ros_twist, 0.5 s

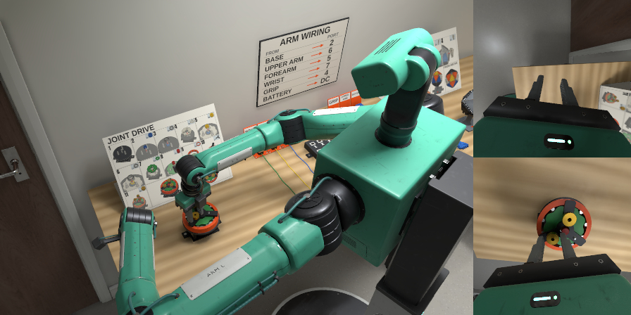R 509 235 910, 0 0 -100, 0 -100 0, 33. L 509 504 945, 30 17 -94, 86 -48 18, 36. Base. Camera -191 769 1996, 50 -52 -69, -72 -70 1

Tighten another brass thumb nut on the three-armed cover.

right_twist: {linear: {x: 0.001, y: -0.001, z: 0.000}, angular: {x: -0.01, y: 0.00, z: 2.16}}
right_gripper: {position: 0.033}
left_twist: {linear: {x: 0.000, y: 0.000, z: 0.000}, angular: {x: 0.00, y: 0.00, z: 0.00}}
left_gripper: {position: 0.036}
cmd_vel: {linear: {x: 0.000, y: 0.000}, angular: {z: 0.000}}
